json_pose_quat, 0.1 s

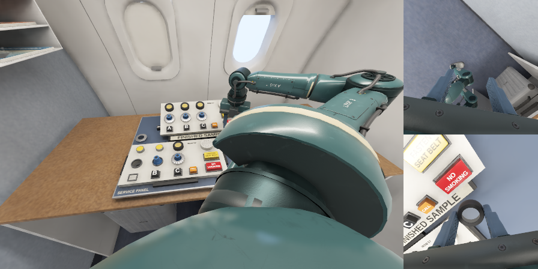R 225 -534 105, 0 0 -100, -97 -25 0, 45. L 239 438 196, 0 0 -100, 92 -40 0, 60. Base. Head -57 42. Camera 75 -70 477, 41 -62 -67, -83 -55 0
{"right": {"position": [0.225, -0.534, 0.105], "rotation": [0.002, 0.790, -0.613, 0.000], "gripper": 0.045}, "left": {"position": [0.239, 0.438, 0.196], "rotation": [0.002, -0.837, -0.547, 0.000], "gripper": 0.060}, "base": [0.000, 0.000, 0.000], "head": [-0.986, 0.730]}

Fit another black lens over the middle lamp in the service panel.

{"right": {"position": [0.267, -0.488, 0.110], "rotation": [-0.004, 0.803, -0.595, -0.003], "gripper": 0.035}}
